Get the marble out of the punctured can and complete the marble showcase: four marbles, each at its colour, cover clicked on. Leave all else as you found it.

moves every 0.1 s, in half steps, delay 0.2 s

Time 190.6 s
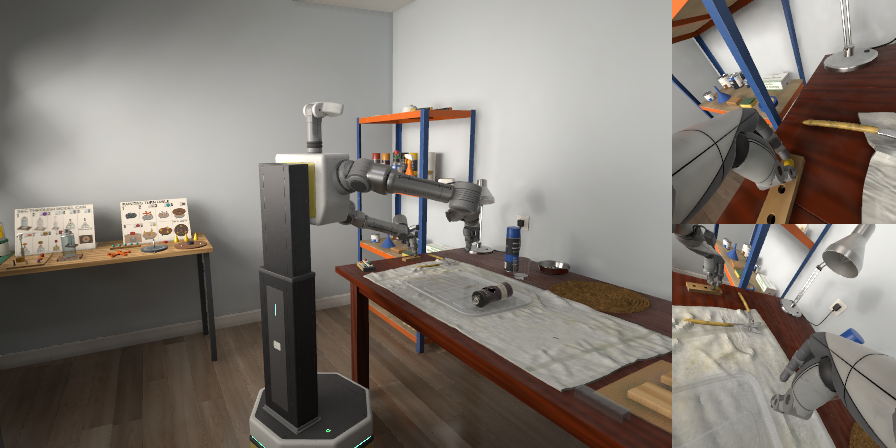C511 R653621733500600500547500588012t515531635i516571636m507547580r489543571e613548629 L610655836524597491466500406003t516462635i517434636m507452580r489456571e509584783

Lt501489496i502513496r500500497
Lt500489496m500500497r500500497
Lt500489497m500500497r500500497
Lt501489497m500500497r500500497
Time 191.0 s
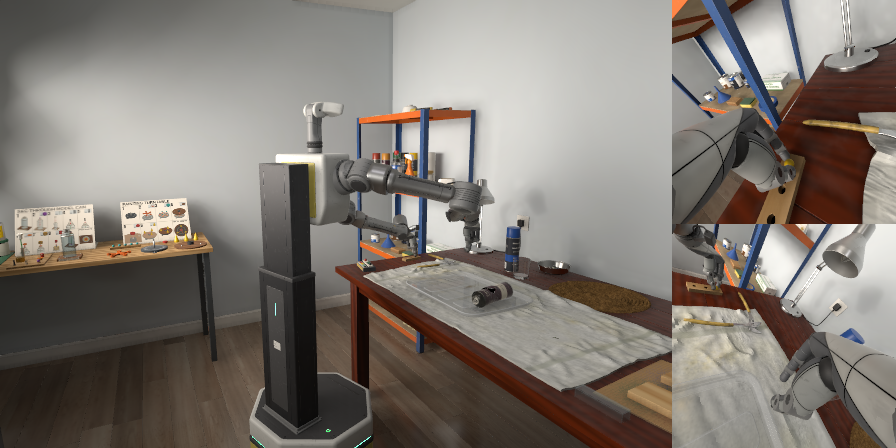C511 R653622733500600500547500588012t515531635i516571636m507547580r489543571e613548629 L610655836524597491466500406002t516462634i517436635m507452576r489456568e509584783

Lt501489497i502511496m500500497r500500497
L495494497t501489496m500500497r500499497
L495476497t501489496m500500497r500499497
L493450497t500490497i501509497m500500497
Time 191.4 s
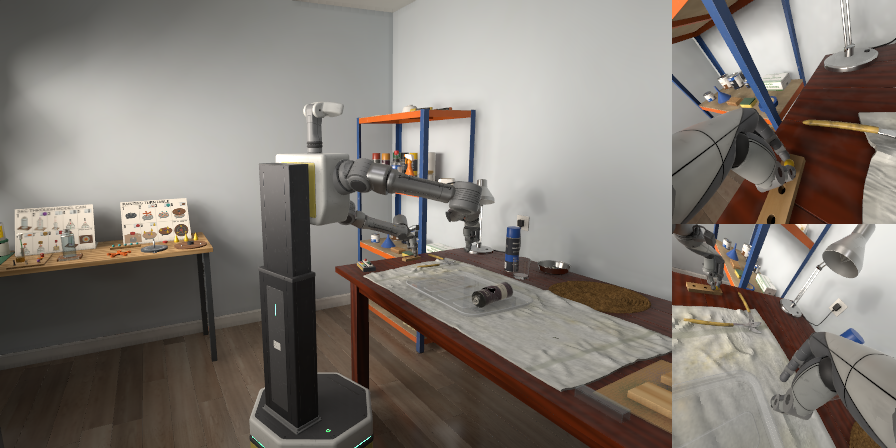C511 R653622733500600500547500588012t515531635i516571636m507547580r489543571e613548629 L610655836524597491466500406002t516462634i517437635m507452572r489456564e509585783

L479432496500502500500t500494499i501505499m500500497r500499498e456518537
L463428487500506498500t500493498i501507498e439528542
L436446474498512498500t500491498i501508498r500499500
L413466462498516498500t500490497i501510497r500499500
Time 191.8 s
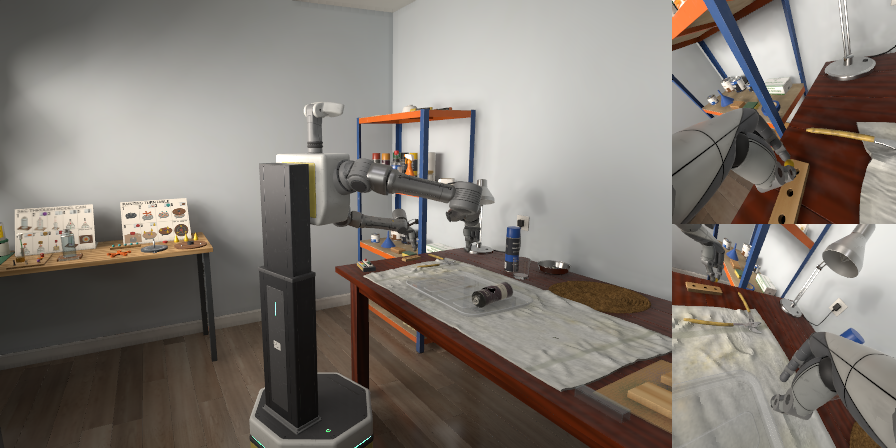C511 R653622733500600500547500588012t515531635i516571636m507547580r489543571e613548629 L607643835525597491465500406003t516463634i517436636m507452569r489455561e499590790

L402480458498518498500t501489497i502511497
L402482456498518498500t501489496i502511496m500499499
L402486456496518499500t501489496e397538514
L402490456495518497500t500489496e397530514
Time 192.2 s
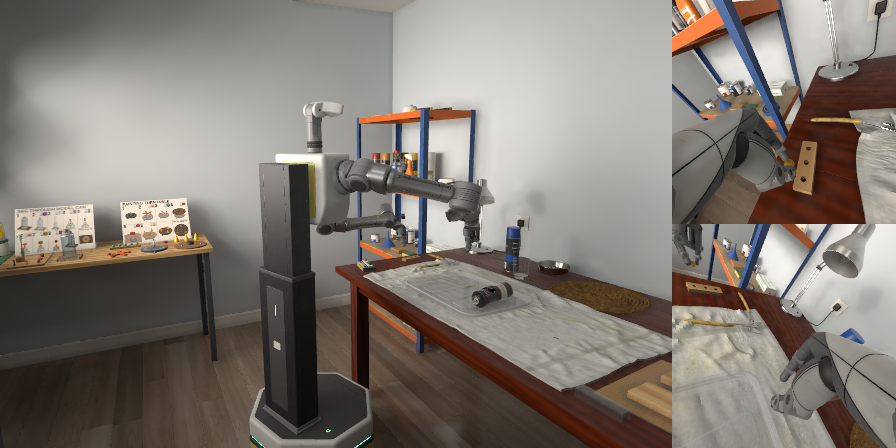C511 R653621733500600500547500588012t515531635i516571636m507547580r489543571e613548629 L588637827525596488454501411002t516462634i518437636m507452568r489454561e476602794

L402496456495520497500t500488497r500500499
L400500456496520499500t500488497
L400504456496518499500t500488497
L402508456498518498500t500489496
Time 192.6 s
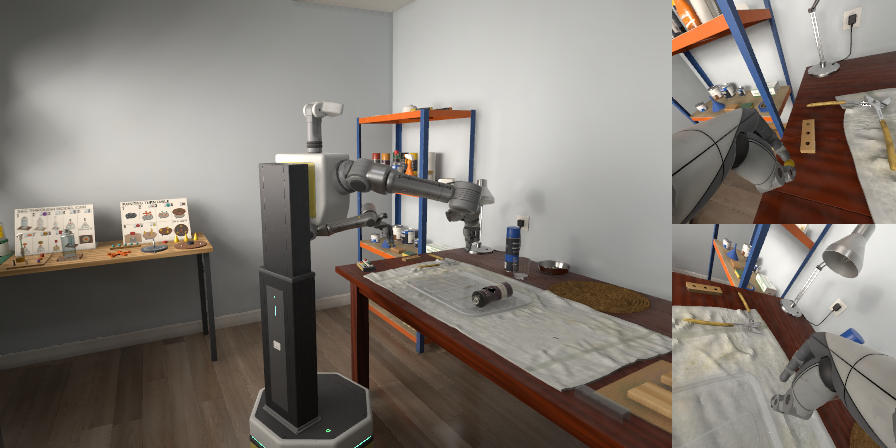C511 R653621733500600500547500588012t515531635i516571636m507547580r489543571e613548629 L567636817525595483443500418002t516462634i517437635m507451568r489454560e453608795

L402512456498518498500t500489496e395504496
L402516456496518499500t500489496e391496496
L402516458495518497500t500489497
L407516459495518497500t500489497
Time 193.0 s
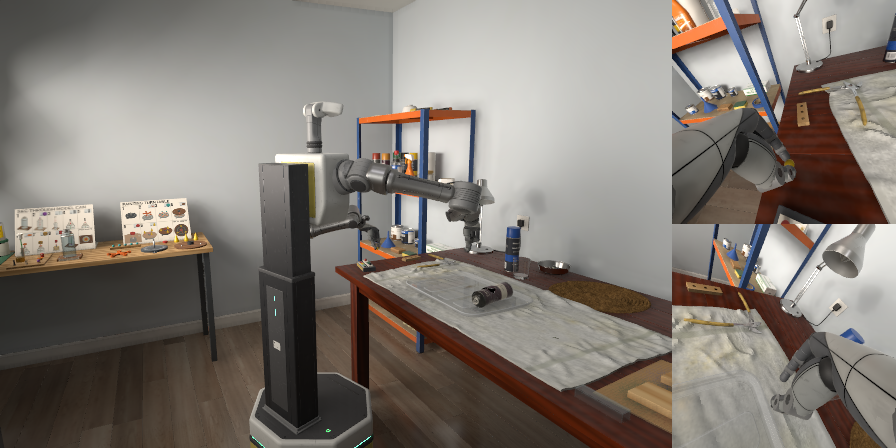C511 R653622733500600500547500588012t515531635i516571636m507547580r489543571e613548629 L547638808524595479433500425002t516462634i517437635m507451568r489454560e431610794

L440510473498512498500t500489497
L478504490t501488496
Lt500490497i501509497
L500500500t500494498i500505498r500500501
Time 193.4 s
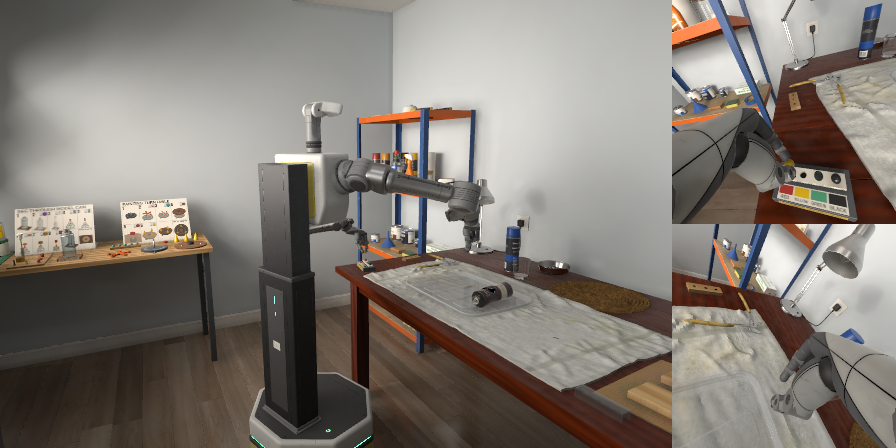C511 R652621733500600500547500588012t515531635i516571636m507547580r489543571e613548630 L534640802524594476427501431002t516463634i517437635m507451568r489454560e416609791

L500502498t500495499i500504499m500501502r500500502
L504522491t500495499i501505499m500501503r500501503
L511544484t500495499m500501503
L511546486t500495498r500501502
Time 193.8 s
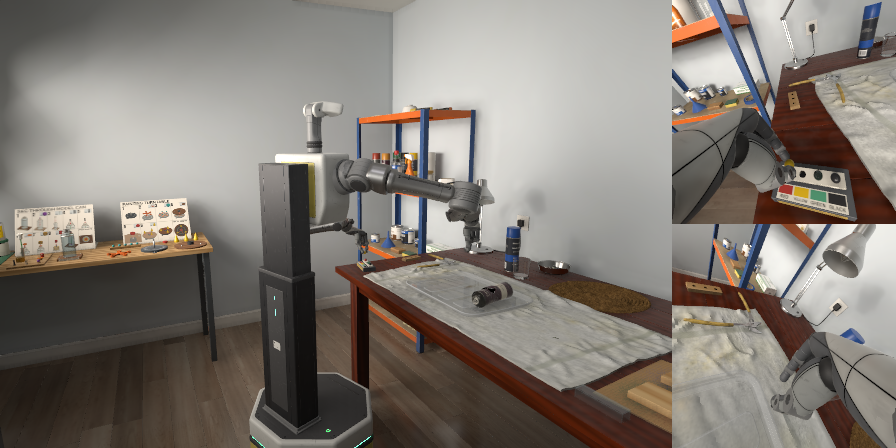C511 R653621733500600500547500588012t515531635i516571636m507547580r489543571e613548630 L535642802524594475427500431003t516463634i517436636m507452569r489454562e417609790

L508534490
L503524495
L500518498t500496499i500504499m500500501
L498510500t500499500i500501500
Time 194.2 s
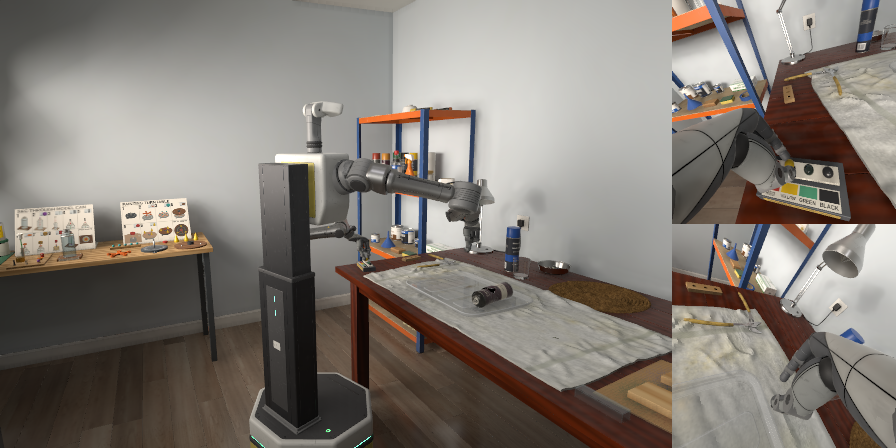C511 R653622733500600500547500588012t515531635i516571636m507547580r489543571e613548630 L537650800523594475427500431002t516463634i517436636m507452571r489455564e419612786

Lt500501500i500499500m500500499
Lm500500499
Lt500501500i500499500
Lt500501500i500499500
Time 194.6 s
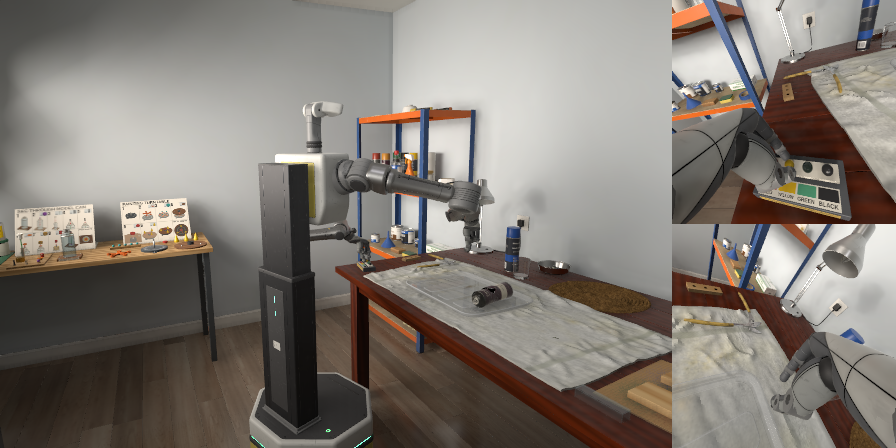C511 R653621733500600500547500588012t515531635i516571636m507547580r489543571e613548630 L537651800524594475427500431004t516464634i517435636m507452571r489455564e419613786

Lt500503500i500497500
Lt499505500i499495500m500500502r500501502
Lm500499504r500501504
L498500498m500500505r500501505
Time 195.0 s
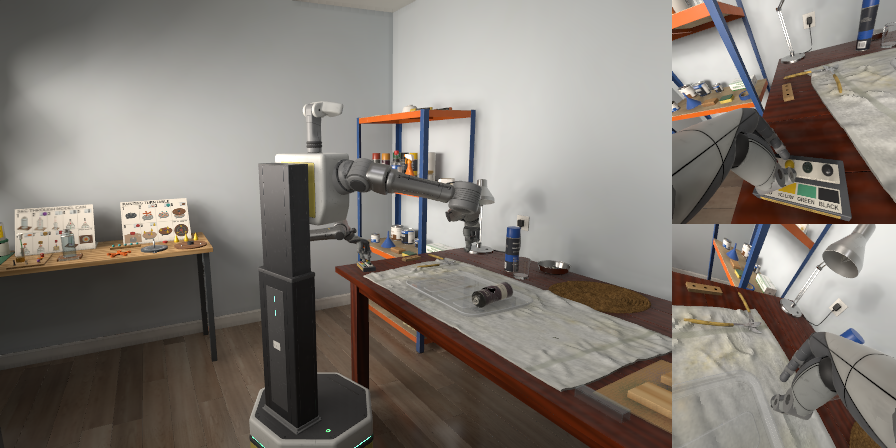C511 R653622733500600500547500588012t515531635i516571636m507547580r489543571e613548630 L537651800524594475427500431009t516467634i517432636m507452571r489455564e419613786

Lm500499504r500501504
Lm500500502r500500503
Lm499500502r500500502
Lm499500502
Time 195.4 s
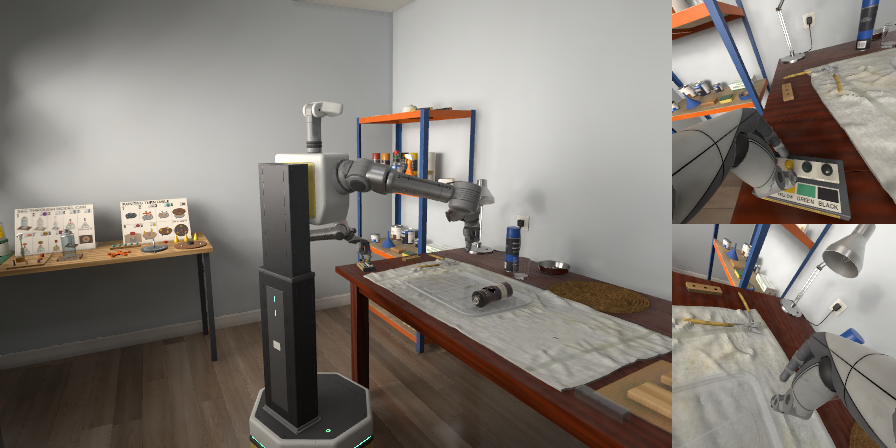C511 R653622733500600500547500588012t515531635i516571636m507547580r489543571e613548630 L537651800524594475427500431013t515469634i516429636m507452577r489456571e419613786

Lm500500502
Lm500500502
hold
L498494500m500501501
L496474501m500501501
L496450503
L495426505e505480538
